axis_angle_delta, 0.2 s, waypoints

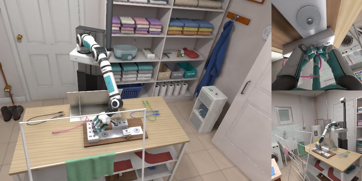R 685 310 80, 35 -51 -79, 55 -57 61, 14, tips 0 -14 145, 12 -4 145, 9 13 146, -11 11 146, -12 -4 144. Base. Camera 1565 613 1096, -82 -5 -57, -15 98 12

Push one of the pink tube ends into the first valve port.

position: -0.1 0.2 -0.3; rotation: 0.76 -0.16 -0.63 0.3; gripper: 3.8; thumb: 0.0 -1.1 0.2; index: 1.1 -0.4 0.2; middle: 0.6 0.8 0.1; ring: -0.5 1.3 0.2; little: -1.1 -0.4 0.2
base: 0.0 0.0 0.0
